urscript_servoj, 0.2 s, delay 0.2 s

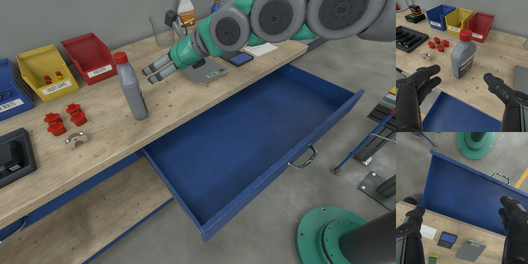R joints 5 1 2 20 -5 32 -89, 455 -279 427, 0 0 -100, 13 99 0, 126, tips 0 -75 146, 12 74 147, -12 74 147. L joints -8 15 -1 12 1 9 91, 954 52 384, 83 -14 -55, -17 -99 0, 75, tips 0 47 145, 12 -45 147, -12 -45 147. Camera 697 451 649, 25 -60 -76, -94 -33 -5
servoj([0.0943, 0.0132, 0.0404, 0.3520, -0.0828, 0.5641, -1.5500]) # right
rq_move(0) # right
set_thumb([0.000, -0.075, 0.146]) # right
set_index([0.012, 0.074, 0.147]) # right
set_middle([-0.012, 0.074, 0.147]) # right
servoj([-0.1458, 0.2704, -0.0255, 0.2103, 0.0108, 0.1656, 1.5965]) # left
rq_move(104) # left
set_thumb([0.000, 0.047, 0.145]) # left
set_index([0.012, -0.045, 0.147]) # left
set_middle([-0.012, -0.045, 0.147]) # left

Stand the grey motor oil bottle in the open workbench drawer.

servoj([-0.1396, 0.3015, -0.0301, 0.1843, 0.0030, 0.1405, 1.6099]) # left
rq_move(103) # left
set_thumb([0.000, 0.048, 0.146]) # left
